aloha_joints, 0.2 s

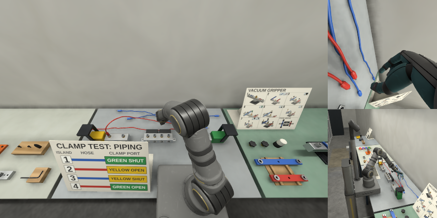R joints -34 32 -8 114 -74 60 82, 468 11 92, -14 -73 -67, 97 -25 7, 16, tips 12 19 105, 13 59 105, 6 36 62. Torso joints 581. Base. Camera 18 159 701, 66 0 -75, -1 -100 0
[-0.586, 0.554, -0.133, 1.990, -1.283, 1.046, 1.423, 0.20, 0.012, 0.019, 0.105, 0.013, 0.059, 0.105, 0.006, 0.036, 0.062, 0.581, 0.000, 0.000, 0.000]

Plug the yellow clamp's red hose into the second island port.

[-0.516, 0.686, -0.149, 1.910, -1.258, 0.977, 1.422, 0.20, 0.012, 0.019, 0.104, 0.012, 0.059, 0.105, 0.006, 0.037, 0.062, 0.581, 0.000, 0.000, 0.000]
